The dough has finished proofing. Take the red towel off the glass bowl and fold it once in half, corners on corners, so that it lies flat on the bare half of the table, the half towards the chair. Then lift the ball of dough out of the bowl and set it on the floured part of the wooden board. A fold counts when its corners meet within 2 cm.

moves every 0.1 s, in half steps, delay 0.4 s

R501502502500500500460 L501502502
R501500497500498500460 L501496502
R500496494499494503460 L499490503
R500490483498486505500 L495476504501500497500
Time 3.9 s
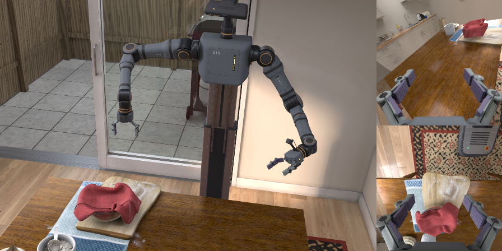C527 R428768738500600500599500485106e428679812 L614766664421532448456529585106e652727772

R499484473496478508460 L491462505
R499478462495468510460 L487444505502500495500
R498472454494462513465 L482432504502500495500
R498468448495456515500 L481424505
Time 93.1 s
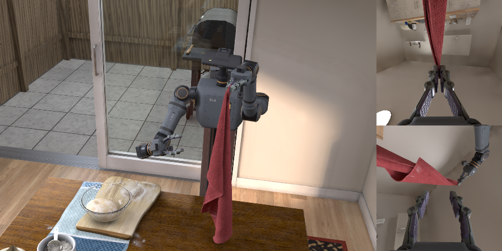C527 R500732658574451454482420557051e475788759 L547649627458504409591499458003e586717720

R539514473528478466500
R541514472528478466500
R540514475527480469500
R539514477526482471500
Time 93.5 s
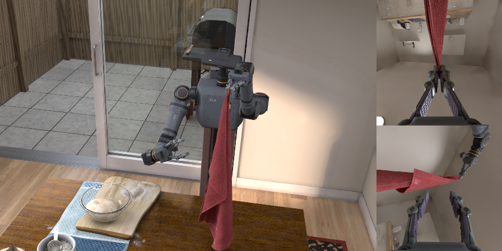C527 R504734653569445453461417540050e482789756 L547649624465504407594500465003e585715721

R532512482521484475500
R527510486517486481500
R520506491512490487500
R515504495509492490500
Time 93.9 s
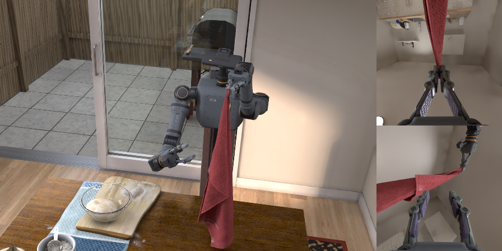C527 R510736648564440452441422521048e489789754 L547649624465503406594500465003e584715721

hold
R504502501503498497500
hold
hold
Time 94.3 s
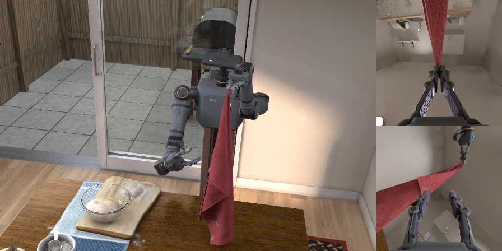C527 R515738645560437451431428507048e493789753 L547649624465503406594500465003e584715721

hold
hold
hold
R501500502
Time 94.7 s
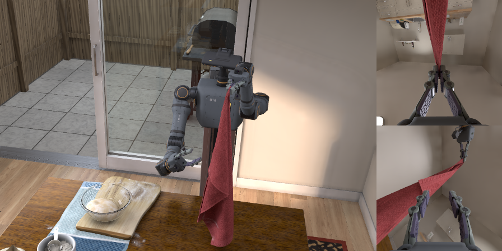C527 R516738644560437450429430504048e494789752 L547649624465503406594500465003e584715721

L502502506
hold
R501500502
hold
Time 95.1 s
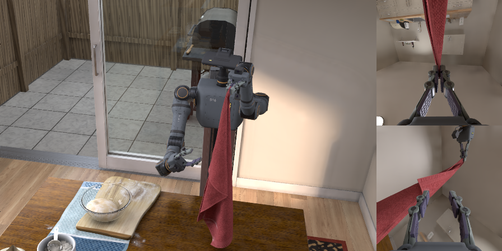C527 R516738644559437450429430504048e494789752 L547649624465503406594500465003e585715721

hold
hold
E504494
E517476
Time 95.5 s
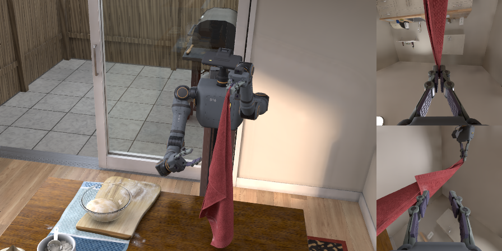C527 R516738644559437450429430504048e494789752 L547649624465503406594500465003e584715721

E531455
E537448
E528461
hold
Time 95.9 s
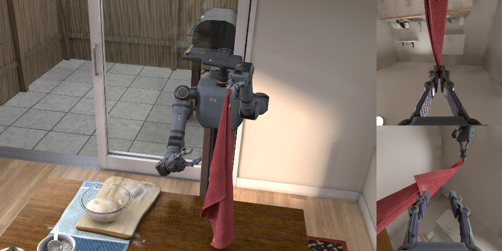C527 R516738644559437450429430504048e494788752 L547649624465503406594500465003e584715721

hold
hold
hold
hold
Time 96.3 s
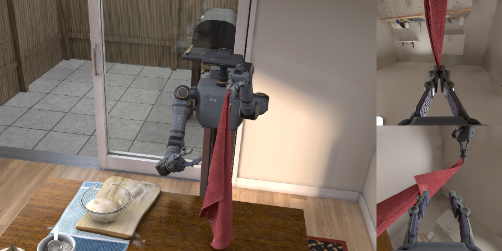C527 R516738644559437450429430504048e494788752 L547650624465503406594500465003e584715721

hold
hold
hold
hold
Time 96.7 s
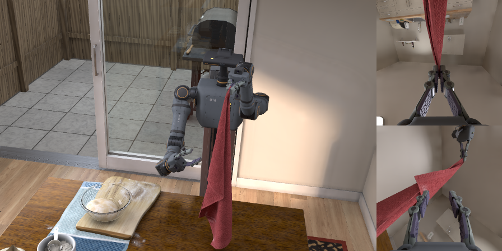C527 R516738644559437450429430504048e494788752 L547649624465503406594500465003e584715721

hold
hold
hold
hold
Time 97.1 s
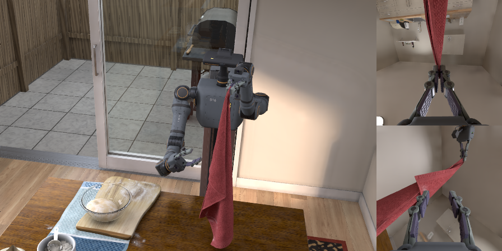C527 R516738644559437450429430504048e494788752 L547649624465503406594500465003e584715721

hold
hold
hold
hold
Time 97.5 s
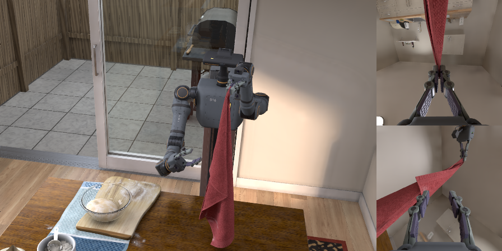C527 R516738644559437450429430504048e494788752 L547649624465503406594500465003e584715721

hold
hold
hold
hold
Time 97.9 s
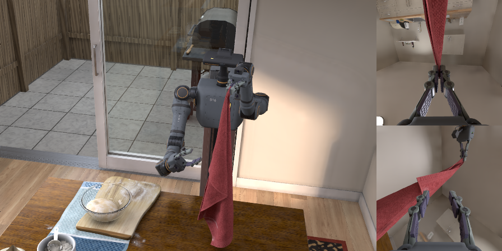C527 R516738644559437450429430504048e494788752 L547649624465503406594500465003e584715721

hold
hold
hold
hold
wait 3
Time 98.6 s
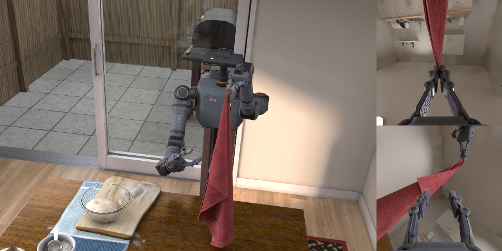C527 R516738644559437450429430504048e494788752 L547649624465503406594500465003e584715721

hold
hold
hold
hold
hold
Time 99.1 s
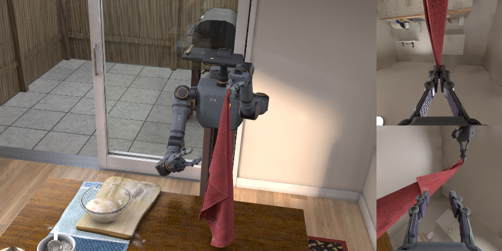C527 R516738644559437450429430504048e494788752 L547649624465503406594500465003e584715721

hold
hold
hold
hold
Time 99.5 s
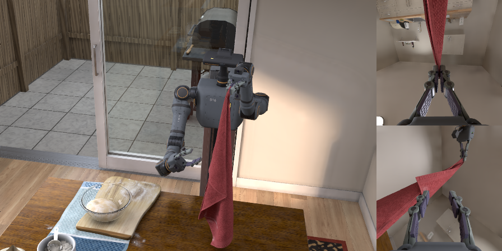C527 R516738644559437450429430504048e494788752 L547649624465503406594500465003e584715721

hold
hold
hold
hold
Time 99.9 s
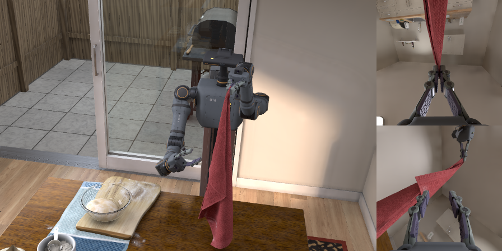C527 R516738644559437450429430504048e494788752 L547649624465503406594500465003e584715721

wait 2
R503502504496504501495
R507504505495508503500
R513508506489514506500
R520512506484520509500
R525516505478526511500
R530520506474530513500
R532522506472534514500
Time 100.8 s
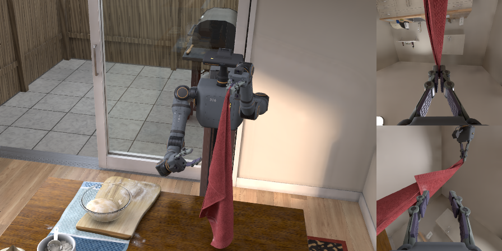C527 R516738644559437450429429506048e494789753 L547649624465503406594500465003e584715721

R532522508472534514500
R532522508472536514500
R532522508473536516500
R532522508473536516500
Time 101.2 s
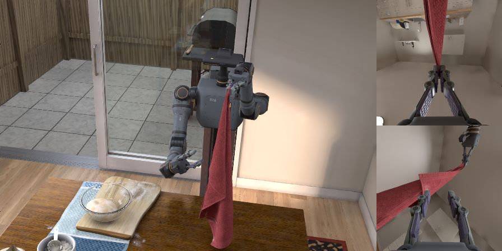C527 R520740644556434449435427523043e498790754 L547649624465503406594500465003e584715721

R532522508473534516500
R534522507471534516500
R532520508470534514500
R532520506472534514500
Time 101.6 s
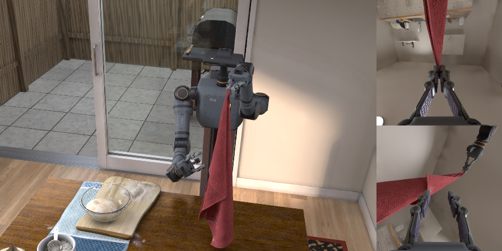C527 R525744645551431449448428546043e503792755 L547649624465503406594500465003e584715721

R531516504474532513500
R532508498478528513500
R533500491482522510500
R531490484489514506500
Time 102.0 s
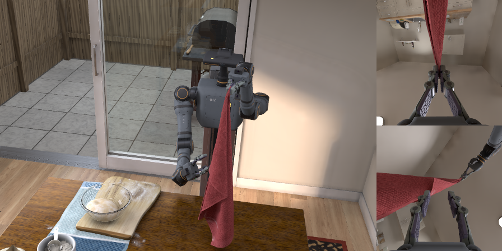C527 R530747646547427451465433566043e508792756 L547649624465503406594500465003e584715721

R530480478493508504500
R528476476
R526476476
R519482482
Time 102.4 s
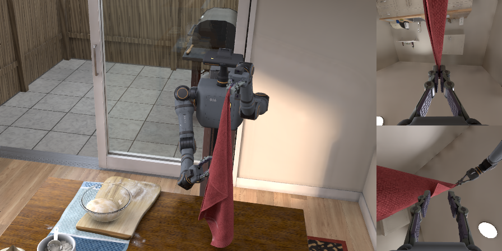C527 R535749646544423453481441579043e511790754 L547649624465503406594500465003e584715721

R514486487
hold
hold
hold
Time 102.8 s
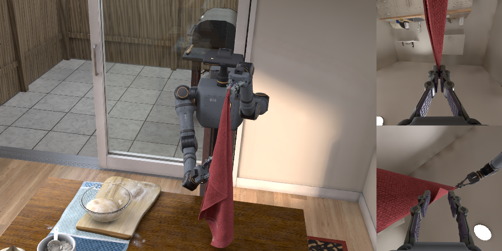C527 R540746641544422455485444581043e512785749 L547650624465503406594500465003e584715721

hold
hold
hold
hold
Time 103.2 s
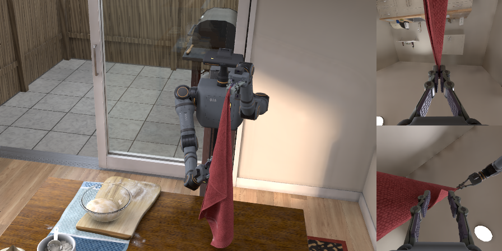C527 R542744639544423454485444581043e513782747 L547650624465503406594500465003e584715721

R500494502
R500486500
R497472496
R497464495502500500500
R499462494
R501464494
R503470495
R503472493
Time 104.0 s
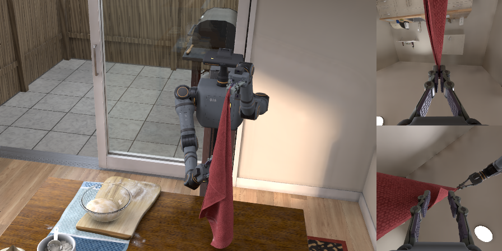C527 R542742639544423454485443581043e513782747 L547649624465503406594500465003e584715721

R503478495
R504482497
R502490500
hold
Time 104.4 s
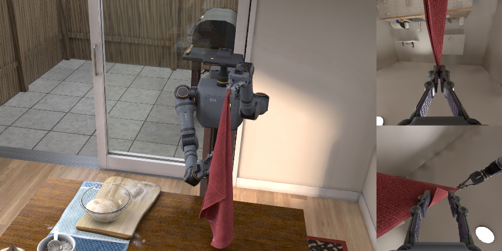C527 R542736637544423454485443581043e513780746 L547649624465503406594500465003e584715721

hold
R498500502500500500460
R499500504500500502460
R499500504500500502460
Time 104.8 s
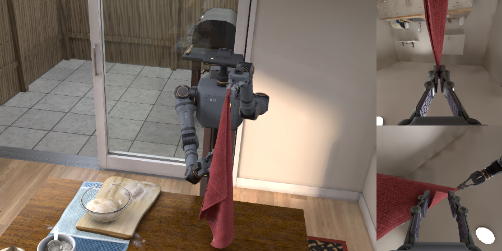C527 R542733636544423454485443581043e513779744 L547650624465503406594500465003e584715721

hold
R501500504500500500465
hold
hold
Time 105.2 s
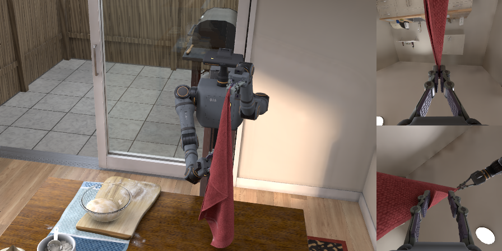C527 R542733636544423454485443581042e513779744 L547650624465503406594500465003e584715721

hold
hold
hold
hold
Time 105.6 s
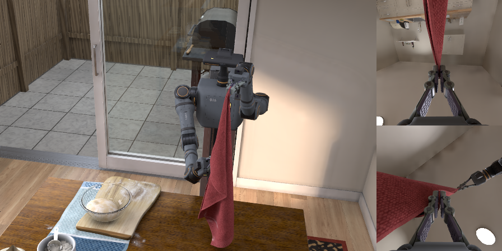C527 R542733636544424453485442580003e513779745 L547649624465503406594500465003e584715721

hold
hold
hold
hold
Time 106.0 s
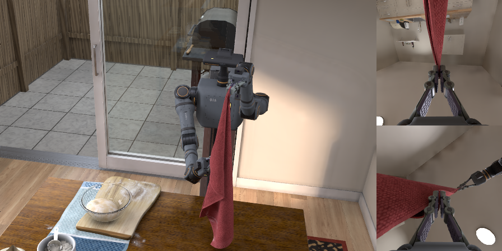C527 R542733636544424453485442580002e513779745 L547650624465503406594500465003e584715721

hold
hold
hold
hold
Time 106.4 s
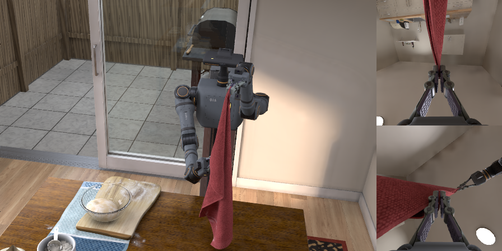C527 R542733636544424453485442580002e513779745 L547649624465503406594500465003e584715721

hold
hold
hold
hold
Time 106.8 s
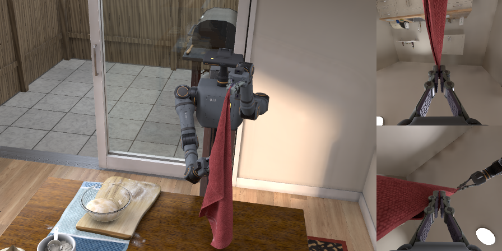C527 R542733636544424453485442580002e513779745 L547649624465503406594500465003e584715721

hold
hold
hold
hold
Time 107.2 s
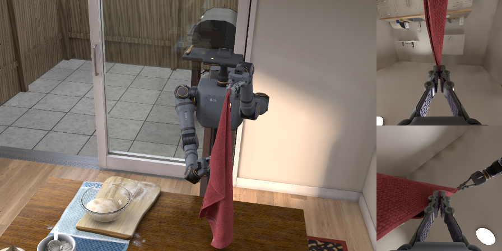C527 R542733636544424453485442580002e513779745 L547649624465503406594500465003e584715721

R497500505500498500500 L505502505
R495498505502494500500 L509502506498502500500
R489496506506490499500 L518502507496504501500
R485492507508486498500 L524502507494508499500
R482490510512480498500 L535502509494510499500
R478484514513474495500 L544502514492512500500
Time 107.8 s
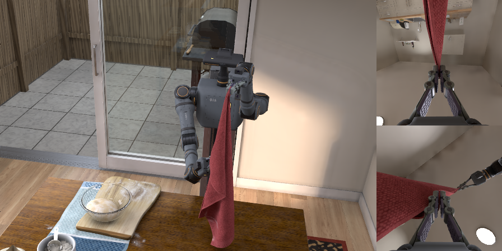C527 R542733636545424453485442580002e513779745 L547649624465503406594500465003e584716721

R475480517517470495500 L552502516492514500500
R472476522519468494500 L557502521490516500500
R471474528521466494500 L560502525490518500500
R472470532521464494500 L561502531490518500500
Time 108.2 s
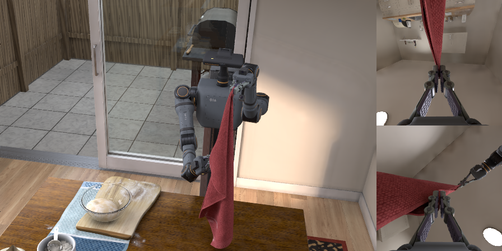C527 R540731637548426454478438576002e511780745 L552650624461501408592499461003e587718719

R473466538521464492500 L562502535489518498500
R476462542521466492500 L561502539489516498500
R477460547520466490500 L560502545489516498500
R477454549520466490500 L558502547490516500500
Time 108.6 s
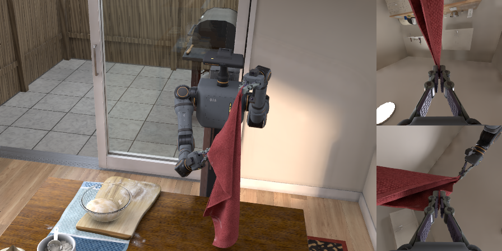C527 R535727640554429454463432563002e508782746 L561650627453496412588496453003e594724716

R478450553522468489500 L559502551490516500500
R478450555522468489500 L558502554492516500500
R481446559522468487500 L556502558492516500500
R481444559522470487500 L555500560494514499500
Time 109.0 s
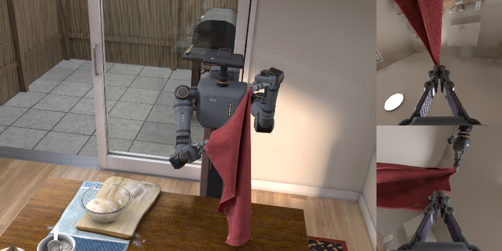C527 R531721646559432457449427546002e504785748 L571650633445491417584493446003e603730714

R483440560522470487500 L553502561494514499500
R483438560522472487500 L551500561494514499500
R483436560522472486500 L549502560496514499500
R485434560524472485500 L547504560496512499500
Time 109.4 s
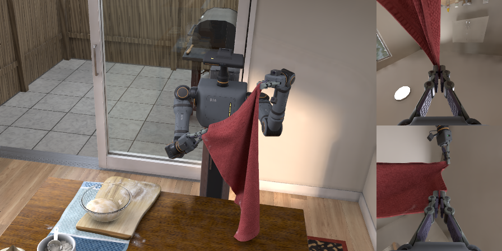C527 R528713655563434459438426526002e501787751 L580650641439487422579490439003e614734714

R485434560524474485500 L544504558496512499500
R485432560524474485500 L542504559498510498500
R487432558526476485500 L538506558498510498500
R486432554526478485500 L536508556500508498500
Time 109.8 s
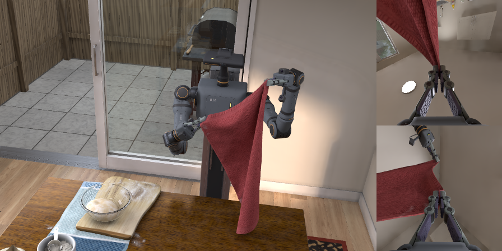C527 R525702664565434461431428506002e498789752 L589650651433485427574488434003e625737715

R486432552526480485500 L533512553500508498500
R487434547525480483500 L530514549
R486434544525482483500 L527518546502506498500
R487436539527484482500 L523522542
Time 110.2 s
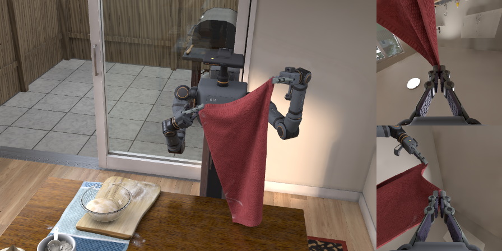C527 R523691673565435461426434487002e495788752 L596651660429485431571486431003e635739719

R486438533527486484500 L520524537502504498500
R487440529527488484500 L517526533504502497500
R488444523527490484500 L512526528
R490448520526490485500 L509528523504500497500
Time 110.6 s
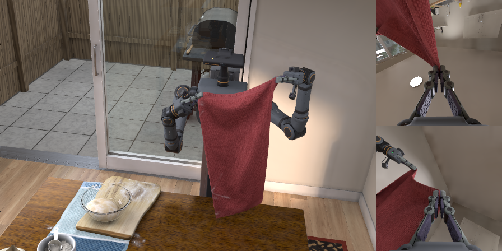C527 R521680680564435458423444470002e491786750 L601653667427486433568486428003e645741723

R491458514522492487500 L506526519
R492466512518494488500 L505522515502500498500
R493476507513498491500 L502518512502500498500
R495482507509498494500 L502512508
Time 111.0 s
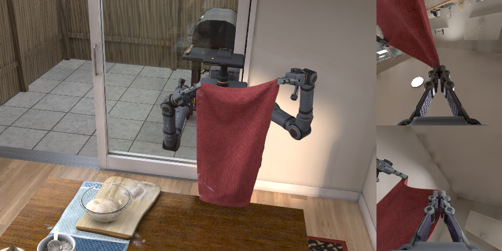C527 R520670684562437452421456457002e488781747 L604657672426488434568486428003e653744729

R495490505
hold
hold
hold
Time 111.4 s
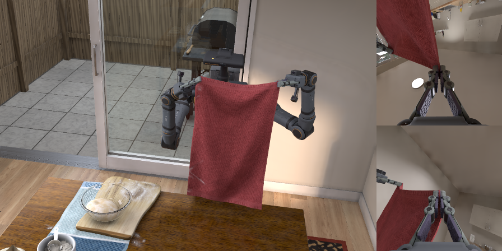C527 R519665685560439448421465450002e486777744 L605661674426489433568486428003e658745733

hold
hold
hold
L497502505
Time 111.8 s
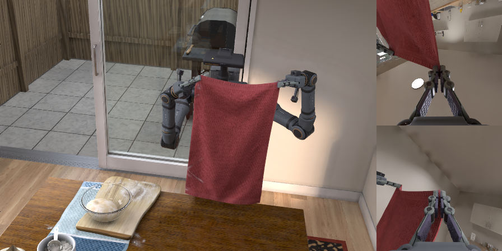C527 R519664685559439447421466449002e486776743 L605661674426489433568486428003e659746734

R497502505
hold
L497502505
hold
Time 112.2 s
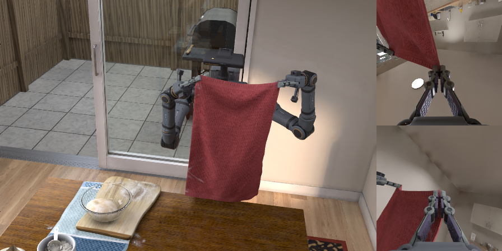C527 R519664685559439447421466449002e486776743 L605661674426489433568486428003e659746734

hold
hold
hold
hold
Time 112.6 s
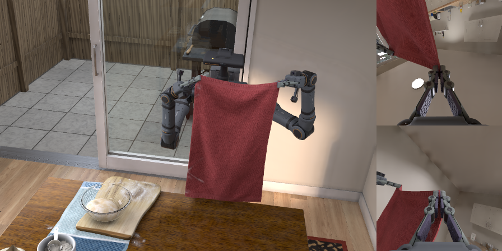C527 R518664686559439447421466449002e486776744 L605661674426489433568486428003e659746734

hold
hold
hold
hold
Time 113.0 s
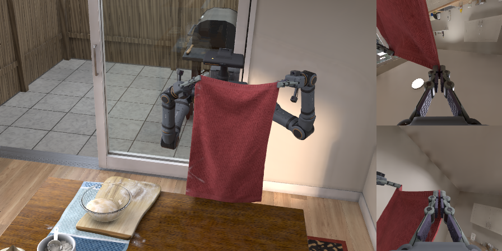C527 R518664686559439447421466449002e486776744 L605661674426489433568486428003e659746733

hold
hold
hold
hold
